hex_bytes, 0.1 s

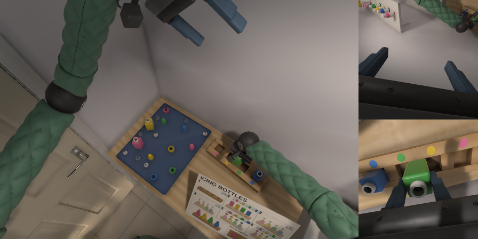R 237 1040 352, -1 100 0, -74 -1 68, 43. L 48 256 322, 72 67 -18, -48 68 55, 110. Base. Camera 1169, -5 87 49, 100 6 0

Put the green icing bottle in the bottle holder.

7E077B82C8097FD80FB477FF7FF804800800800000800800800
